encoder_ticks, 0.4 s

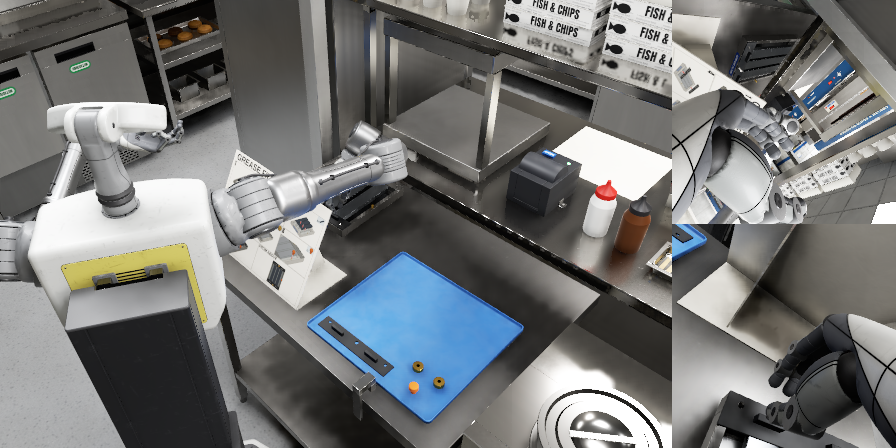R joints 46 71 -72 55 -47 85 46, 534 -492 965, 2 6 -100, -40 92 5, 15, tips 16 35 134, 26 66 136, 7 66 135, -11 46 61. L joints 47 17 -13 81 110 -69 119, 701 -57 1254, -7 -78 63, 2 63 78, 50, tips 13 -17 134, 26 -84 135, 7 -84 135, -11 -44 71. Torso joints 867. Base. Camera -872 -223 2113, 75 -14 -65, -22 -97 -5
2568,2857,1228,2671,1515,3019,2569,15,16,35,134,26,66,136,7,66,135,-11,46,61,2582,2238,1896,2964,3304,1261,3402,50,13,-17,134,26,-84,135,7,-84,135,-11,-44,71,867,0,0,2048

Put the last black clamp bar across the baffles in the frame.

2396,3062,1269,2916,1642,2846,2624,22,16,31,134,26,69,135,7,70,135,-11,44,71,2582,2237,1897,2959,3305,1259,3399,50,13,-18,134,26,-85,135,7,-85,135,-11,-44,71,868,0,0,2048
